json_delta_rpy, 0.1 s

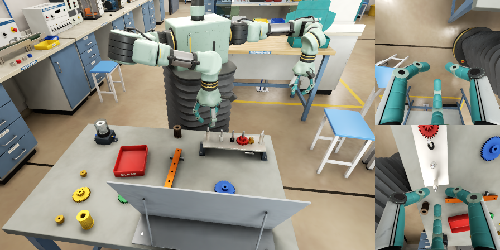R 408 -115 167, 0 0 -100, 42 -91 0, 39, tips 0 -27 146, 24 14 146, -24 14 146. L 354 390 164, 0 0 -100, 7 -100 0, 38, tips 0 27 147, 23 -14 147, -23 -13 147. Base. Camera 1039 -430 687, -75 27 -61, 36 93 -3

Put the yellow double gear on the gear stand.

{"right": {"position": {"x": 2.0, "y": -22.7, "z": -2.0}, "rotation": {"roll": 0.1, "pitch": 0.0, "yaw": -1.2}}}
